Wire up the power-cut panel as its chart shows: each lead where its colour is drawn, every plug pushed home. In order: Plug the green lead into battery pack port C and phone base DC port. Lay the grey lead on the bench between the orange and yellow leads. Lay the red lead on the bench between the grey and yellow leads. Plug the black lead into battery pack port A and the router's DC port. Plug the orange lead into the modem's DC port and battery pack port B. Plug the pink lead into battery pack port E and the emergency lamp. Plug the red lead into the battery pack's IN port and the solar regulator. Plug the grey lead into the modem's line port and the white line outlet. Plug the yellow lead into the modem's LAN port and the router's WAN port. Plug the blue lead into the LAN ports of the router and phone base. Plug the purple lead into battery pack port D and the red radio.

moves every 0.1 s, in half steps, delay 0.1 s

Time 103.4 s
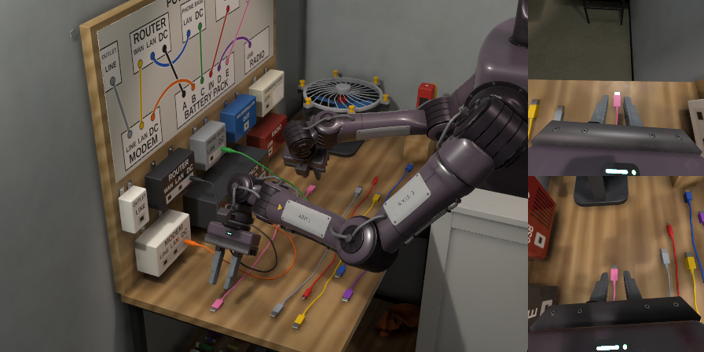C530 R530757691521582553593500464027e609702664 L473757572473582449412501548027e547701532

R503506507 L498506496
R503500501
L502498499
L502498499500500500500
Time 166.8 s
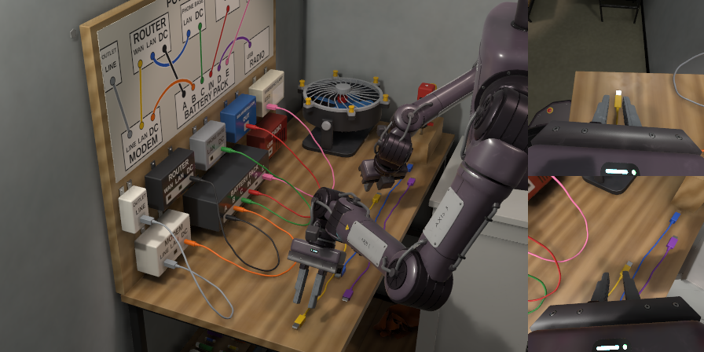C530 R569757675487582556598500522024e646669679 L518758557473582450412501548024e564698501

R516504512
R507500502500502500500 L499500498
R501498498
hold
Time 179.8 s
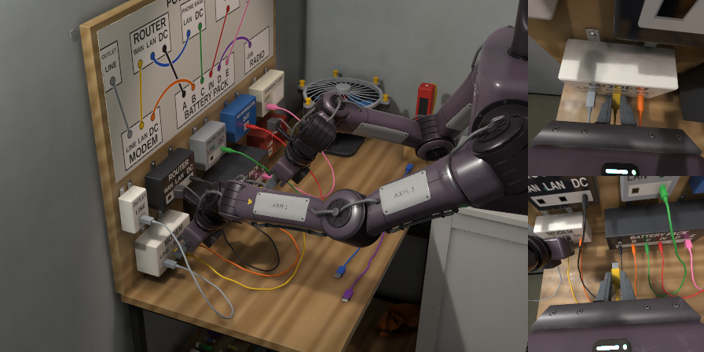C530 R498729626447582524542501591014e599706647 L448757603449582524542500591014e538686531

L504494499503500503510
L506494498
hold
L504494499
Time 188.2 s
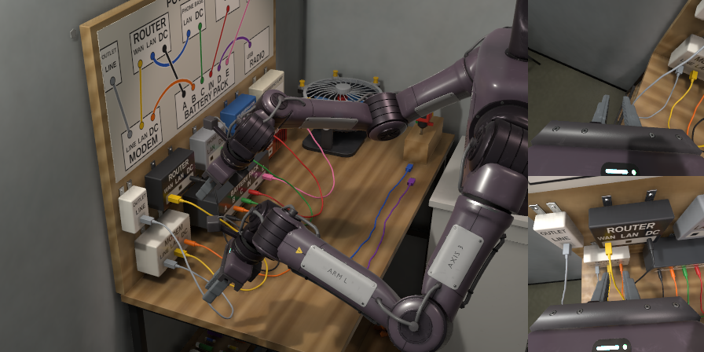C530 R466717605447581526545500589024e568686633 L470738541443582505508500600024e562702479

R589540555500520500500 L539514514498476501500
R590540557500522500500 L539514514498476501500
R590540559499522498500 L539514512500474500500
R590540559499522498500e566538520 L539516512500474500500
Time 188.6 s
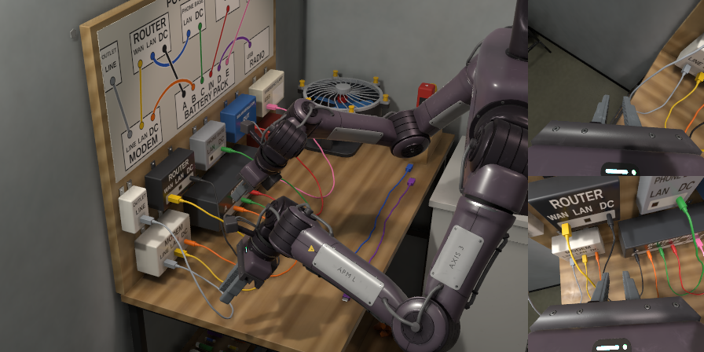C530 R485725616451581533557501582024e584700639 L478741544443582494490500600024e564704480

R590540557501522498500 L539516514500476500500
R588540558501520498500 L539514514500476500500
R588540558499520498500 L539514514500474500500
R590540559500522500500 L539514514500474500500
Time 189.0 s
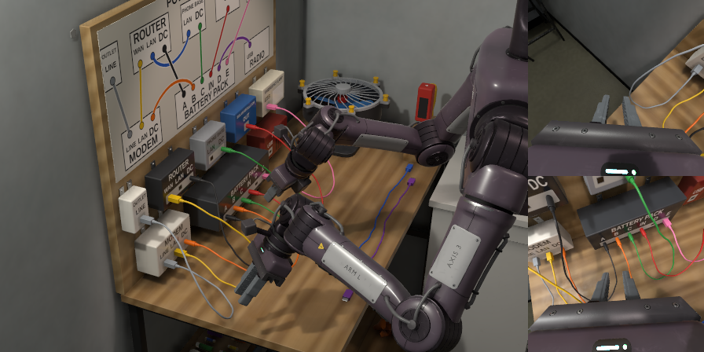C530 R504734628458581540569500572024e600708644 L486745546445582484471500596024e565705482

R590540557500522500500 L541514513500476500500
R589540555499520498500 L541516513500476500500
R587538556499520498500 L539516512500474500500
R584538553500520500500 L536514510500476500500
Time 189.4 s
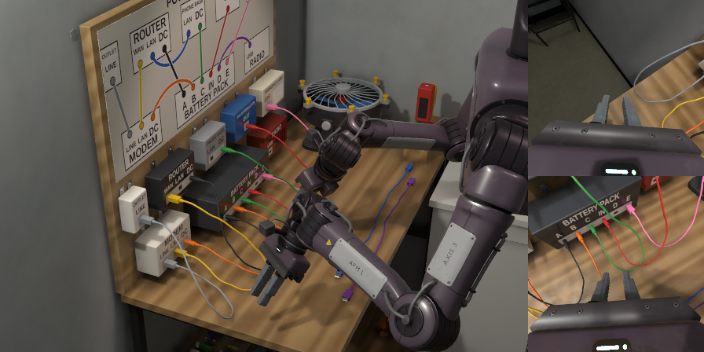C530 R524743641465582546580501560024e619709652 L495748549449582473453500588024e564707485

R579534548500518500500 L536512510500478500500
R561524536499514498500 L528510509500484500500
R538514522501508498500 L518506505500490500500
R517508510502504499500 L508504500
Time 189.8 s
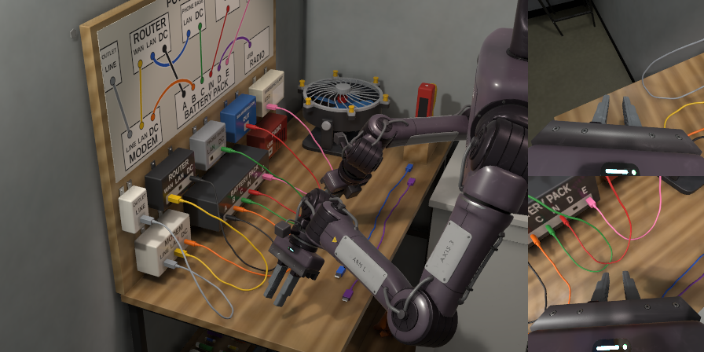C530 R540750651471582549587501550024e633704660 L502751552454582465440500580024e564708489

hold
hold
hold
hold
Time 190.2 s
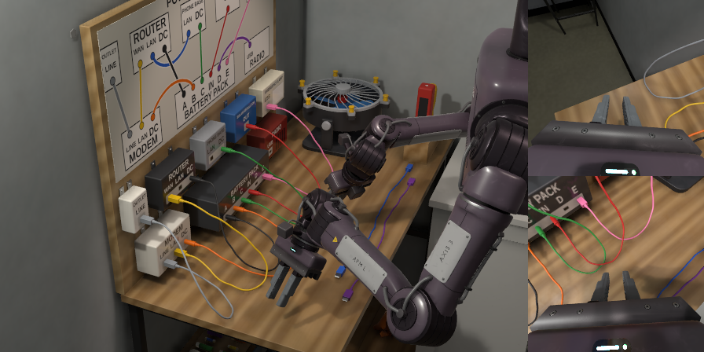C530 R542751653472582551588500548024e634703662 L503752552455582464438500578024e564708490

hold
R501498496
L501500498
hold
hold
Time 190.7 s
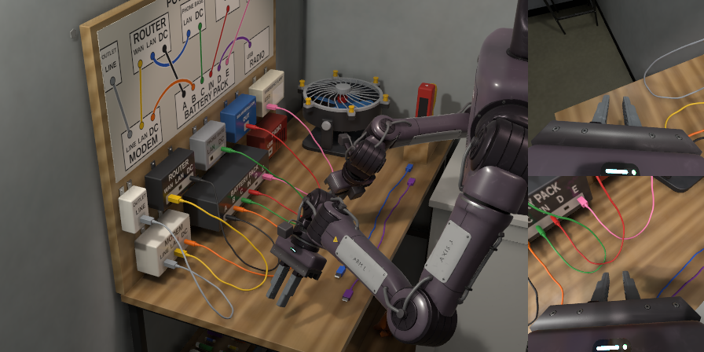C530 R542751652472582550588500548024e634703662 L503752552455582464438500578024e564708490

hold
R501494498 L501494498
R501484498e494490493 L501484498e502488508
R501468498e494472495 L501468498e502470508
R502454499e498462494 L502454499500498500500e499460504
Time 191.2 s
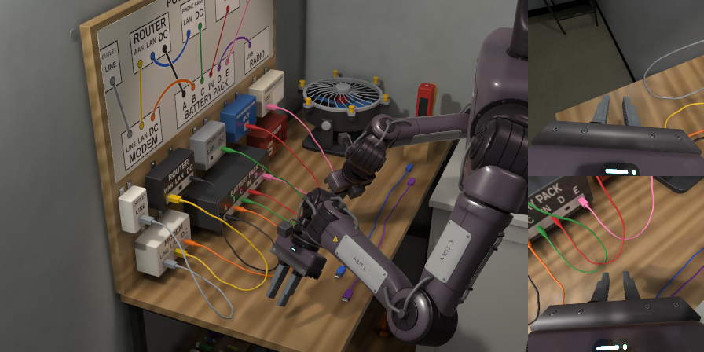C530 R542750652473582550588500548024e634703661 L503750552455582464438500579024e565707490

R502446499e502468487 L502446499e499460504
R502450499e501466489 L502450499e499460504
R502460499e498460499 L502460499e499460502
R502462499e496460501 L502462499e499460502
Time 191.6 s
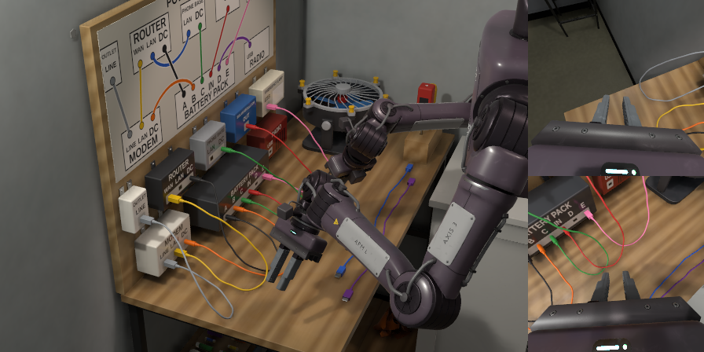C530 R542739652472582550588500548024e634695659 L503740552455582464437500578024e565699490

R502458499e498462499 L501458498e499460502
R501458498e498462499 L501458498e501460502
R501460498e496460499 L502460499e499460502
R501468498e494456508 L502468499e496458501
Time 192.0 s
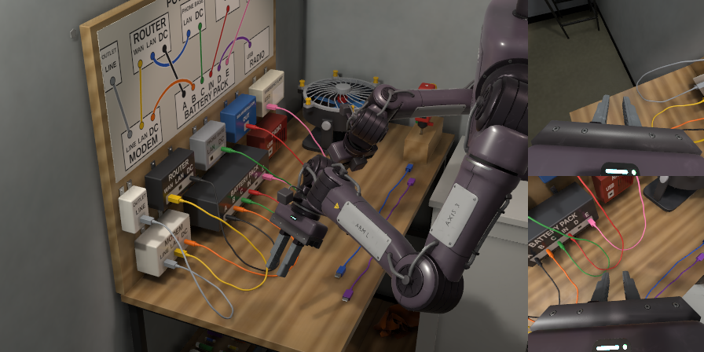C530 R542731652473582550588500548024e634686659 L503731552455582464438500578024e565690490

R502482499e491460513 L502482499e496466501
Re494480508
hold
hold
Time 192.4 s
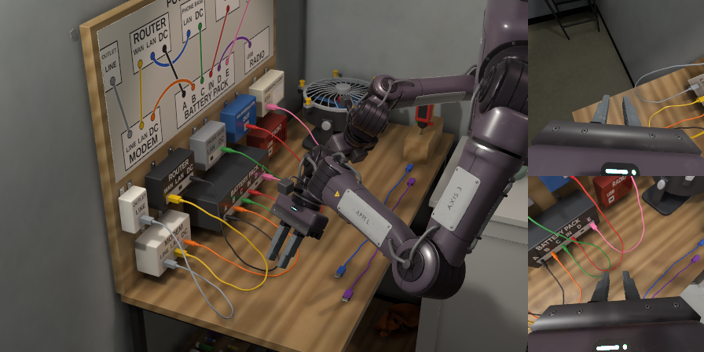C530 R542726652473582551588500548024e633678661 L503727552455582464437500578024e565683490

hold
hold
L501498498 B499496500
B498485500
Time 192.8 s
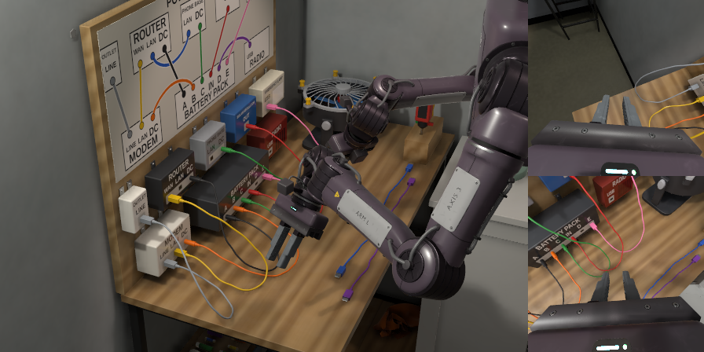C530 R542727652473582550588500548024e634679661 L503727552455582464438500578024e565684490

R502498501 B496471500
B494459500
B493453499
B493453499
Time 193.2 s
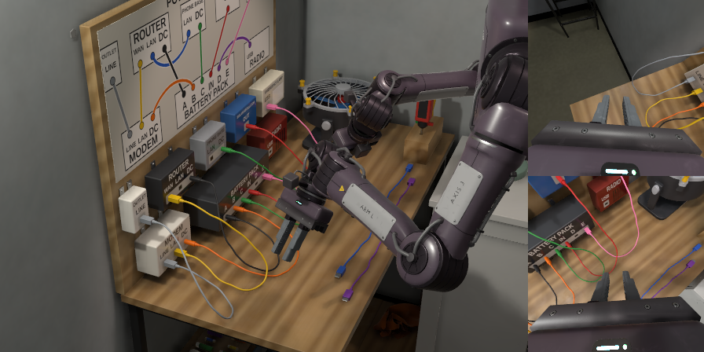C530 R546726661473582551588499548024e639679672 L507727561455582464437500578024e569684501

B494460500
B496471501
B498485500
hold
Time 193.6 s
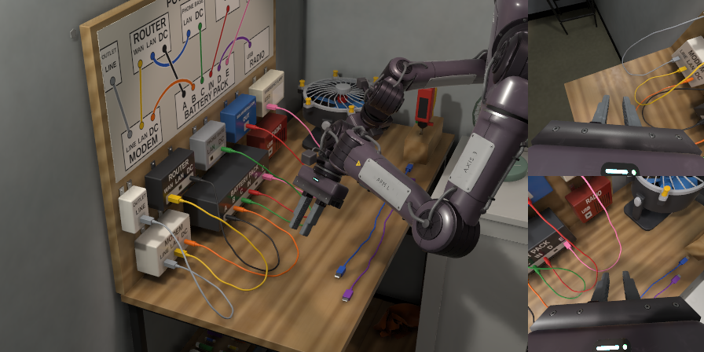C530 R554727679472582550588500548024e646679688 L515726579455581464438500578024e577684517

hold
hold
hold
hold
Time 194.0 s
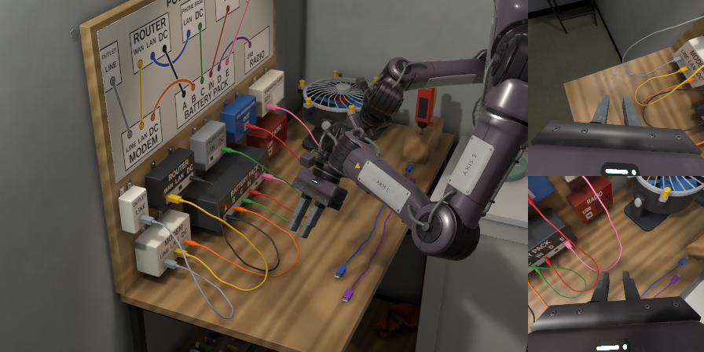C530 R554726679473582551588500548024e646679688 L515727578455582464438500578024e577684517

hold
hold
hold
R501500498 L501502498
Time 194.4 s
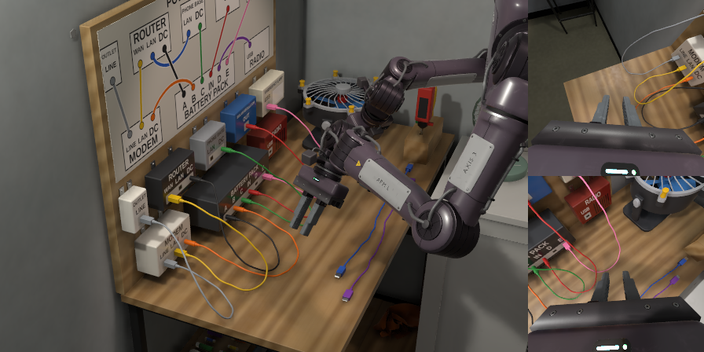C530 R555726680473582550588500548024e646679689 L516727580455582464438500578024e577684518

R510508505500502500500 L506508500500498500500
R521518515500504500500 L512520507500496500500
R538534529500506500500 L521538515500492500500
R552548541500510500500 L528554519500486500500
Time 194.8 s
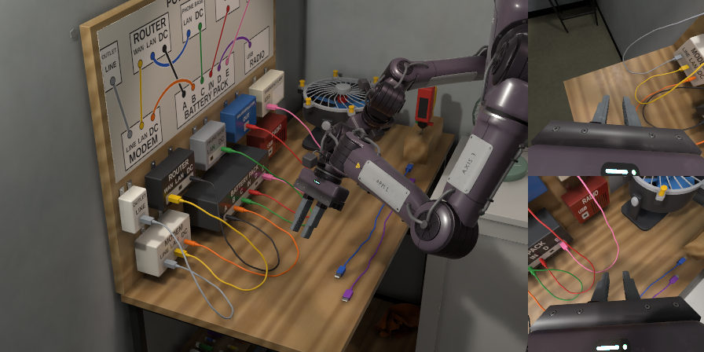C530 R556729681473582551588500547024e647677691 L517729580456582463436500577024e577684518

R560558547500512500500 L531562522500484500500
R563562550500512500500 L534566523502486499500
R563560552500512500500 L536568523502486501500
R565556552500512500500 L536564523501484502500
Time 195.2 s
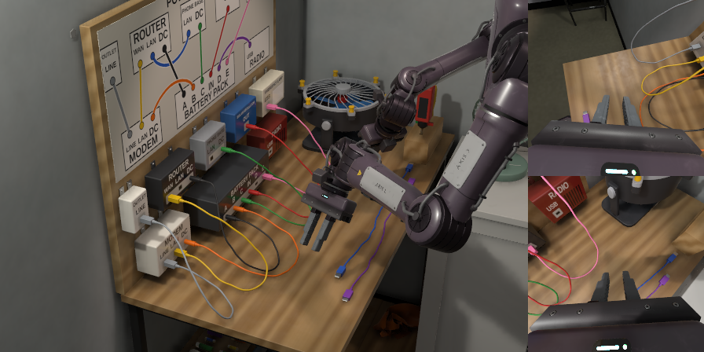C530 R569741692478582553592499539024e649663705 L523743585460582459428501570024e575684524

R570550553500512500500 L536552525500482500500
R573542556498514501500 L539540528502482499500
R578532560498514501500e518458518 L542526529502482499500
R578524560500514500500e515458516 L544518529502482499500
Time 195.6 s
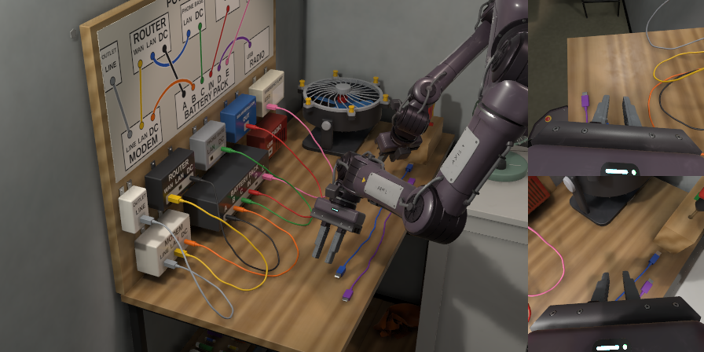C530 R583753704483582555596500529024e652652711 L531755591466582454420500560024e576686533

R573520558500514500500 L542514529500482500500
R568518553500514500500 L537512527500484500500
R551514539500510500500 L527508519500488500500
R534508523502506499500 L517506509500492500500
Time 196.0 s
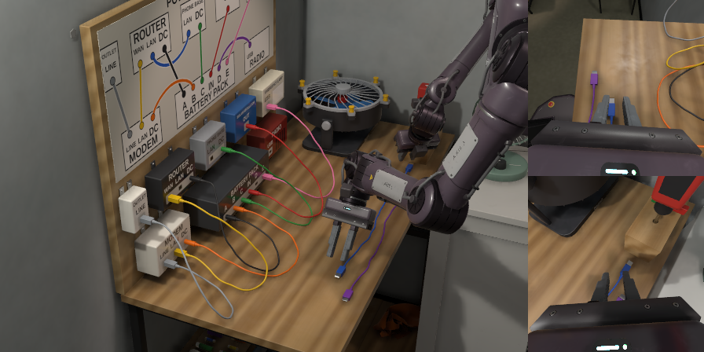C530 R599758718489582556598500519024e656643714 L540758598472582450412500548024e579687542

R517502508 L509502504502496499500
L504500499
R501498498500500500500
hold
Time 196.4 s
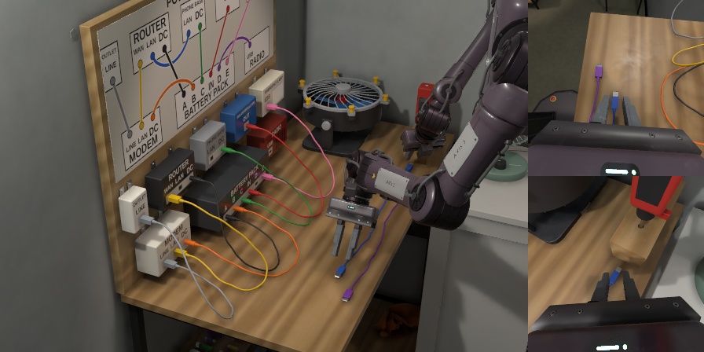C530 R604759721491582557599500516024e657642714 L542759600474582449411500545024e580687545

hold
R502498499500506500500
R500498500500512500500
R498498499500520500500
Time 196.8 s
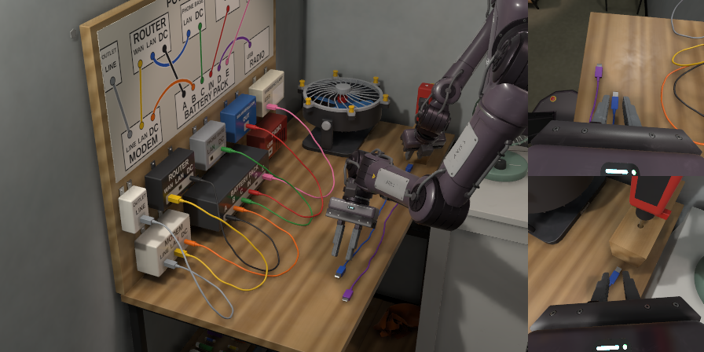C530 R604759721492582557599500514024e657642714 L542759600474582449411500545024e580687545

R498498499500528500500
R498498499500534500500e504548478
R498498499500536500500e515562466
R498498499500536500500e525574451
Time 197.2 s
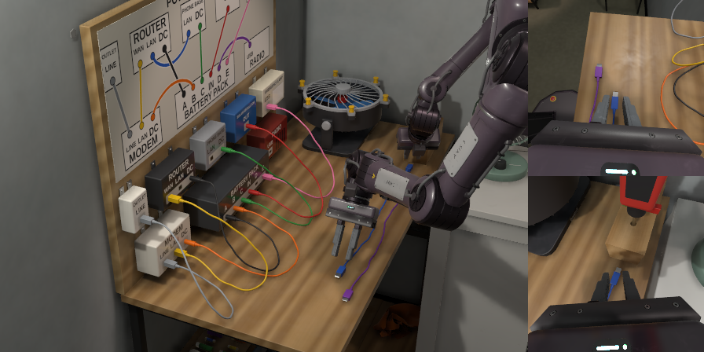C530 R603759721501582557600500498024e657649711 L542759600474582449411500545024e580687545

R499498498500536500500e524580441
R502496499502536499500
R498496501502532501500
R498498499500524500500e502548451
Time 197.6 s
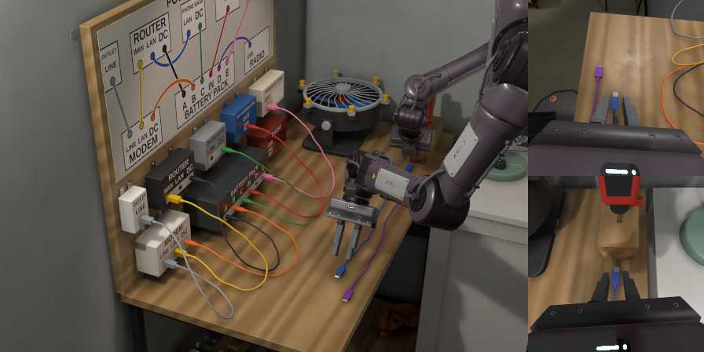C530 R602759721516582554596500471024e661665700 L542759600474582449411500545024e580687545

R499498498500516500500
hold
R500496500502502499500
hold
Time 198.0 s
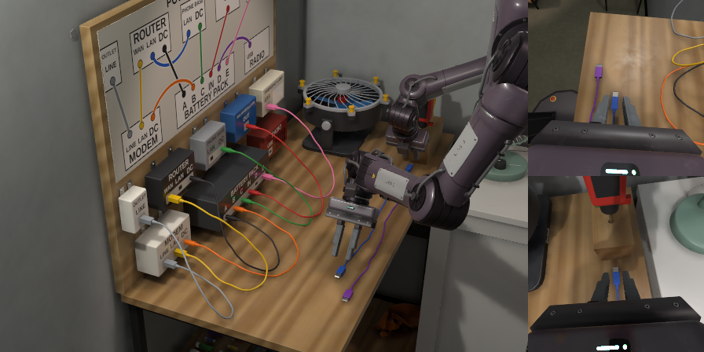C530 R602759722525582551590500456024e662672692 L542759600474582449411500545024e580687545

hold
hold
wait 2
R499498496
hold
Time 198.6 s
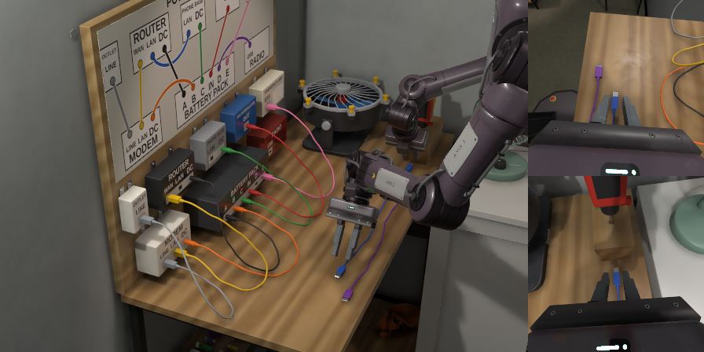C530 R602759722526582551590500456024e662672692 L542759600474582449411500545024e580687545

hold
hold
R503520497e497498505 L501520498
R504540499e492498509 L503540497
R502538501e488498510 L504540499
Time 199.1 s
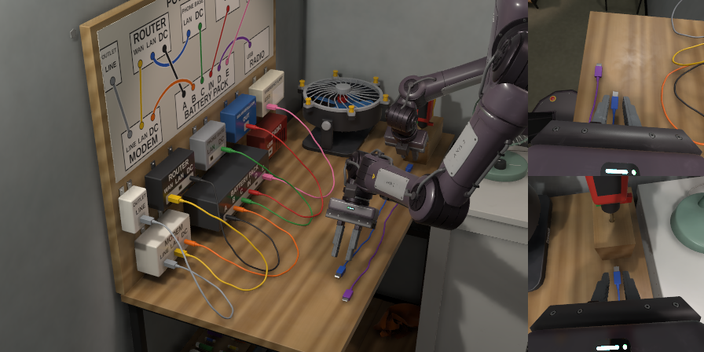C530 R602761721526582551590500455024e661672692 L542761600474582449411500545024e580687545

R500528500e489500505 L502530499
R501518498e494500502 L501520498500500500500
R503512495e498502501 L501514498
R501504496501498502500e498502501
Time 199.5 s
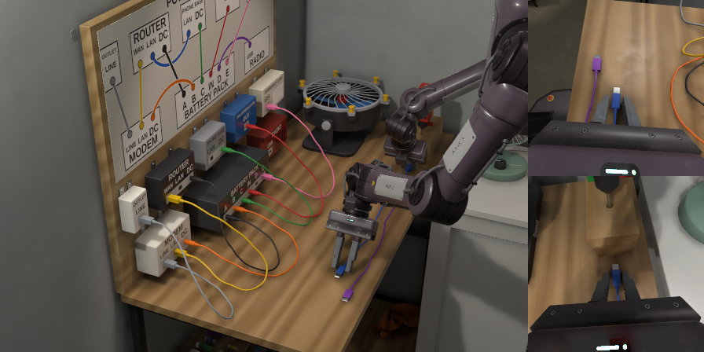C530 R602768722526582551590500455024e659672693 L542768600474582448411500545024e580686549

hold
hold
R502498499500500500476 L501500498500500500476
hold
